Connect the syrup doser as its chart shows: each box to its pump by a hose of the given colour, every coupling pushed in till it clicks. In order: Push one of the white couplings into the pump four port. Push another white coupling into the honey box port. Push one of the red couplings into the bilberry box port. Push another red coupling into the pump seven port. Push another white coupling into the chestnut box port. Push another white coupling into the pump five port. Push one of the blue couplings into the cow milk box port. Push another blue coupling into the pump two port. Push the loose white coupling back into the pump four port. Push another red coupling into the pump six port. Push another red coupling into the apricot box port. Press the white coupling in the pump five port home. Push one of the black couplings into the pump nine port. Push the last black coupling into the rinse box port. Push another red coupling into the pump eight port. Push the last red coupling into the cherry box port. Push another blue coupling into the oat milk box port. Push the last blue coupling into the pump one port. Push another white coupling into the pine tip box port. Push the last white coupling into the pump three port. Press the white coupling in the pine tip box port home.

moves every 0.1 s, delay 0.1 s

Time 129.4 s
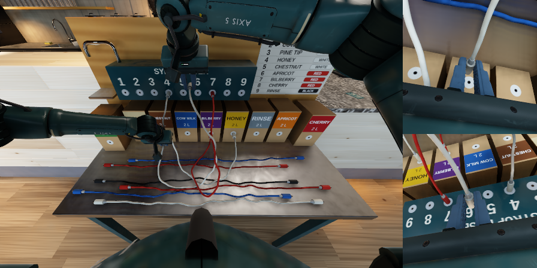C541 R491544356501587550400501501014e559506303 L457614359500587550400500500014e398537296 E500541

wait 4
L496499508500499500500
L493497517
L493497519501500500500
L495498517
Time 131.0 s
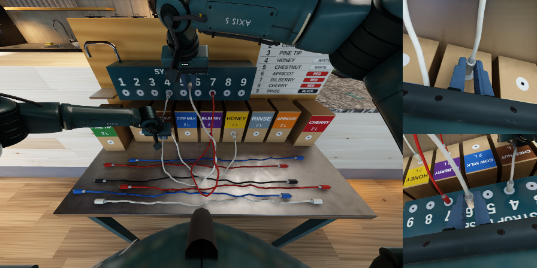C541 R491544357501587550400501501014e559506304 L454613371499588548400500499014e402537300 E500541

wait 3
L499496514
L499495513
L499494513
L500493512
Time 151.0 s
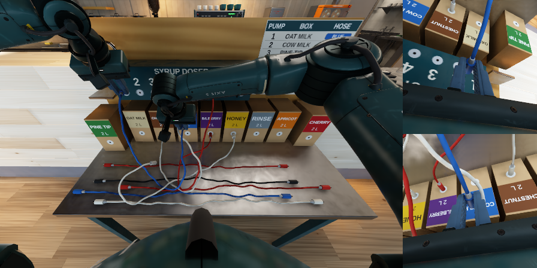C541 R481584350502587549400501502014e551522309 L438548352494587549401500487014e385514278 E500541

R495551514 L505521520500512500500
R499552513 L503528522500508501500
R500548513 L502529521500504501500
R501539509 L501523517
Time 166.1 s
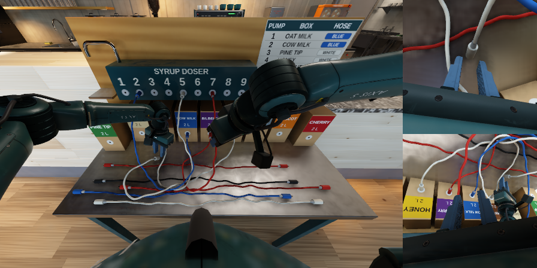C541 R512567318474587542415500448026e600512292 L452619349481598493411485544026e411540304 E500541

hold
hold
L497502493
L494504487
L493507488
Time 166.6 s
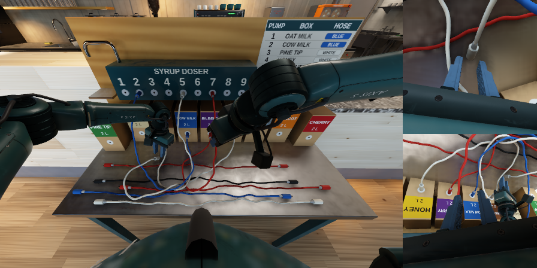C541 R512567318474587542415500448026e600512292 L451620347481598493412485544026e409540303 E500541

L495508491499501500500
L497506495
hold
hold
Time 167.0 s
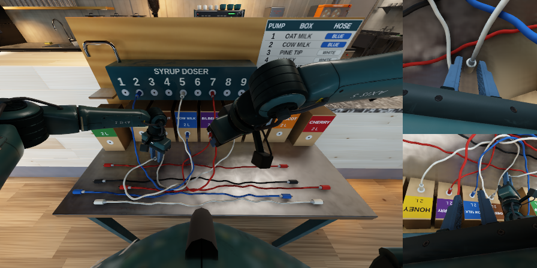C541 R512567318474587542415500448026e600512292 L449622344481598493412486545026e407541302 E500541

L500500500500500500474
hold
hold
hold
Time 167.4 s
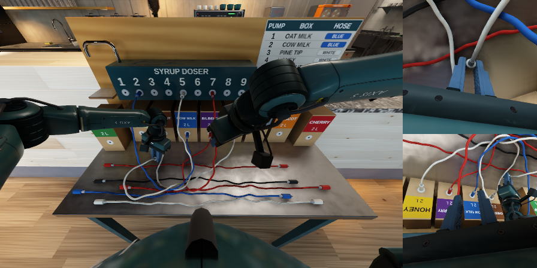C541 R512567318474587542415500448026e600512292 L449622343481598493412486545015e407541302 E500541

hold
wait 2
L498491498
L496481496
L496475495501499499500
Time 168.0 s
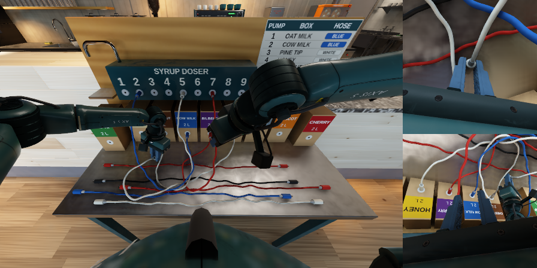C541 R512567318474587542415500448026e600512292 L449618343481598493412486545015e405539301 E500541

L498473493503498499500
L504471493507496497500
L510468493510494495500e485481488
L513466494512493494500e487480488
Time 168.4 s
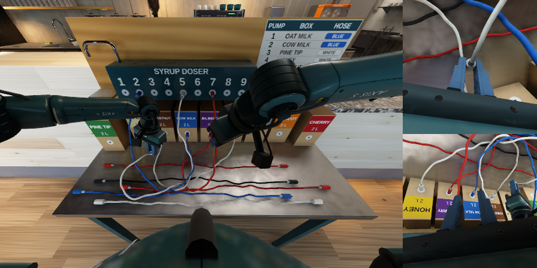C541 R512567318474587542415500448026e600513292 L450606340485599502409486538015e399532297 E500541

L515465495514492494500
L516463498514492494500
L517460502514492493500
L517458507514492493500
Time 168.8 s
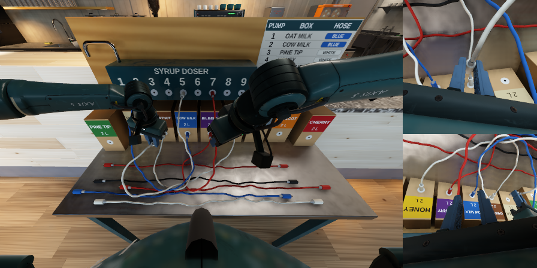C541 R512567318474587542415500448026e600512292 L457589339493597522404488524015e395525292 E500541

L518456511514492493500
L518454515514492494500
L518453517514492494500e509481500
L518454521514492494500e510480500
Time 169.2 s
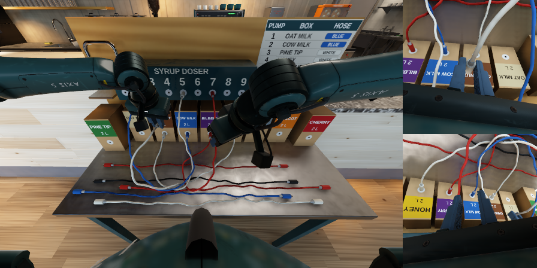C541 R512567318474587542415500448026e600512292 L465569345498591542401493510015e397517291 E500541

L517459526514493494500e513484503
L513479534511494495500e514495508
L508499539507496497500e515504512
L503511533
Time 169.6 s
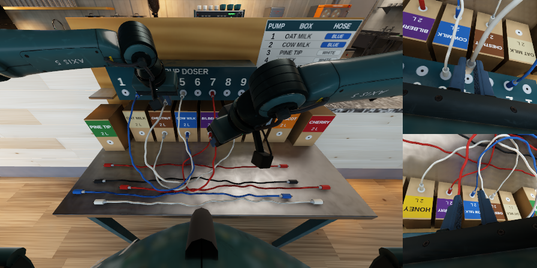C541 R512567318474587542415500448026e600512292 L470559359500583556400500500015e403514295 E500541

L500512521
L499508510501500500500
hold
hold
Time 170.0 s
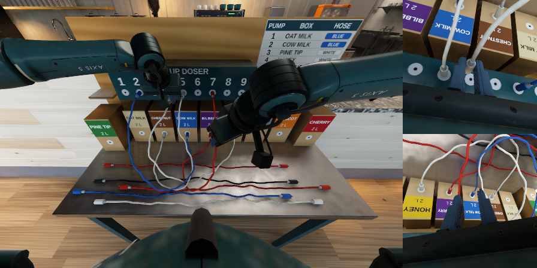C541 R512567318474587542415500448026e600512292 L471562365500582557400500500015e405516297 E500541

hold
hold
L495500508501500500500
L490499515502500500500
L490499517502499500500
